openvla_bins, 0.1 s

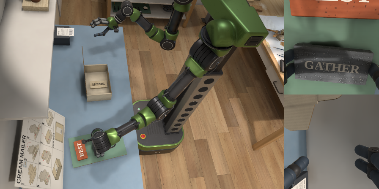R -288 -393 1428, -89 41 -18, -3 -44 -90, 69, tips 0 -44 146, 12 43 147, -12 43 147. L -248 284 1313, -17 53 83, -30 -83 47, 106, tips 0 63 145, 12 -60 147, -12 -60 147. Base. Camera 1313, 17 -52 -84

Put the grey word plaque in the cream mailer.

128 128 128 128 128 128 141 128 128 128 128 128 128 128 128 128 130 124 120 128 128 128 183 128 128 128 128 128 128 128 128 128 128 128 128
